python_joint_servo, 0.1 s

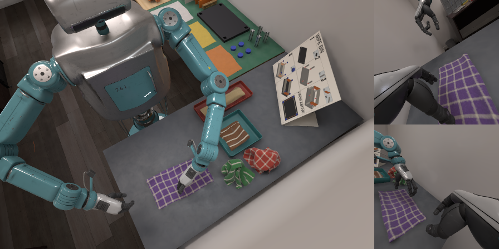R joints 67 65 -81 100 96 -29 6, 497 -236 922, -9 42 -90, 92 38 9, 17, tips 15 25 124, 15 69 125, 7 43 75. L joints 64 16 -74 63 83 -49 -34, 541 13 837, -4 -4 -100, -35 94 -2, 92, tips 15 5 125, 21 -100 126, 4 -102 125. Torso joints 335. Base. Camera 719 -42 1781, -40 19 -90, 52 86 -5
right.servo_j([1.163, 1.143, -1.415, 1.748, 1.671, -0.508, 0.113])
right.gripper.move(0.017)
right.move_thumb(0.015, 0.025, 0.124)
right.move_index(0.015, 0.069, 0.125)
right.move_middle(0.007, 0.043, 0.075)
left.servo_j([1.121, 0.281, -1.289, 1.097, 1.449, -0.861, -0.593])
left.gripper.move(0.092)
left.move_thumb(0.015, 0.005, 0.125)
left.move_index(0.021, -0.100, 0.126)
left.move_middle(0.004, -0.102, 0.125)
torso.move(0.335)
base.move(0.000, 0.000, 0.000)

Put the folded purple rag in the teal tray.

right.move_thumb(0.015, 0.024, 0.124)
left.servo_j([1.121, 0.224, -1.273, 1.012, 1.524, -0.924, -0.813])
left.gripper.move(0.087)
left.move_thumb(0.015, 0.000, 0.126)
left.move_index(0.021, -0.097, 0.127)
left.move_middle(0.004, -0.099, 0.125)
